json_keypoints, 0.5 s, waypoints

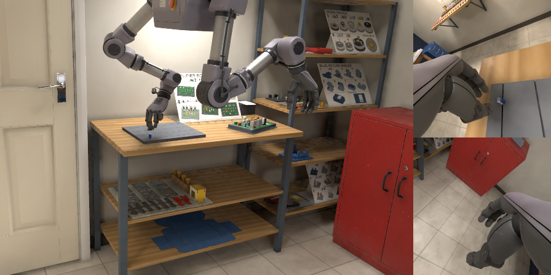R 313 -288 283, -21 -5 -98, 98 0 -21, 60, tips 15 9 125, 24 84 126, 5 84 125, -14 85 122, -36 84 110. L 21 352 79, 0 0 -100, 84 54 0, 20, tips 15 -29 124, 22 -65 126, 5 -64 125, -11 -40 66, -27 -38 60. Base. Camera -716 -1381 564, 49 83 -27, 87 -50 6
{"right": {"points": [337.9, -281.0, 400.6, 273.8, -287.5, 291.7, 352.1, -287.6, 275.0], "thumb": [15.3, 9.2, 124.6], "index": [23.9, 84.2, 125.7], "middle": [5.0, 84.2, 125.3], "ring": [-14.2, 84.8, 121.7], "little": [-35.9, 84.4, 109.5]}, "left": {"points": [21.6, 352.5, 198.6, 38.3, 363.2, 78.5, 4.5, 341.7, 78.6], "thumb": [15.4, -29.5, 124.3], "index": [22.0, -64.7, 125.7], "middle": [5.0, -64.4, 125.2], "ring": [-11.3, -40.3, 66.2], "little": [-27.0, -37.6, 59.8]}, "base": [0.0, 0.0, 0.000]}

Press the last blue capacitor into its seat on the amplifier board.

{"right": {"points": [338.2, -280.4, 400.6, 274.1, -286.7, 291.7, 352.6, -286.8, 275.1], "thumb": [15.4, 8.8, 124.5], "index": [24.0, 84.4, 125.7], "middle": [5.0, 83.7, 125.3], "ring": [-14.6, 85.5, 121.7], "little": [-35.8, 84.3, 109.7]}, "left": {"points": [14.8, 360.8, 178.3, 31.2, 371.8, 58.3, -2.0, 350.6, 58.3], "thumb": [15.1, -29.5, 124.7], "index": [21.9, -64.7, 125.7], "middle": [5.0, -64.4, 125.3], "ring": [-11.3, -40.3, 66.3], "little": [-27.1, -37.6, 59.3]}, "base": [0.3, 0.0, 0.000]}
